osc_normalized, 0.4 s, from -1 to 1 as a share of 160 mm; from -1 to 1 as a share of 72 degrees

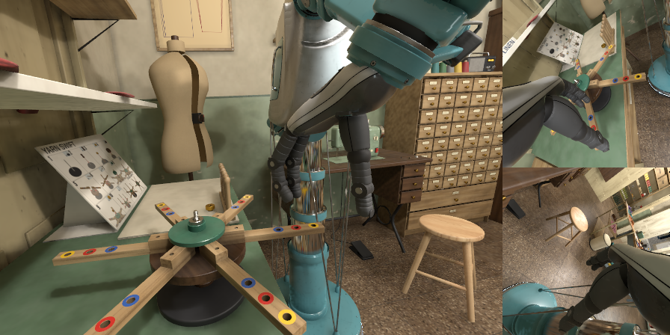R 2 -254 79, 3 28 -96, -100 -4 -4, 96, tips 15 -12 123, 21 106 124, 4 106 125. L 127 642 229, -2 2 -100, -76 65 3, 72, tips 16 -3 127, 23 -89 126, 6 -91 126. Base. Camera 204 900 329, 2 -97 -24, -100 -1 -5

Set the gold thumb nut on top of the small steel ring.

[0.000, 0.000, 0.000, 0.000, 0.000, 0.000, -1.00, 0.000, 0.000, 0.000, 0.000, 0.000, 0.000, 0.000, 0.000, 0.000, 0.397, -0.417, -0.069, -0.001, -0.004, -0.084, -0.03, -0.002, -0.067, 0.003, 0.000, 0.052, 0.000, 0.000, 0.067, 0.000, 0.000, 0.000, 0.000]
